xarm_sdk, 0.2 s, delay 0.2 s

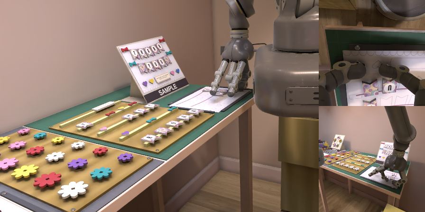R 231 -435 5, 4 11 -99, 33 93 12, 20, tips 0 -22 155, 30 125 157, 0 22 160, -30 124 157. Camera 151 700 321, 29 -91 -30, -96 -28 -9
arm.set_servo_cartesian([230.9, -434.6, 4.5, 173.1, 0.1, 160.3])
arm.set_gripper_position(111)
arm.move_thumb(0.0, -21.7, 155.3)
arm.move_index(30.3, 124.7, 156.8)
arm.move_middle(0.0, 21.6, 160.1)
arm.move_ring(-30.3, 124.3, 156.8)

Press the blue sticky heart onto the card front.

arm.set_servo_cartesian([233.6, -427.6, 23.8, 172.4, 0.0, 160.5])
arm.set_gripper_position(118)
arm.move_thumb(0.0, -22.9, 158.3)
arm.move_index(30.3, 125.1, 156.7)
arm.move_middle(0.0, 20.6, 160.1)
arm.move_ring(-30.3, 124.1, 157.0)
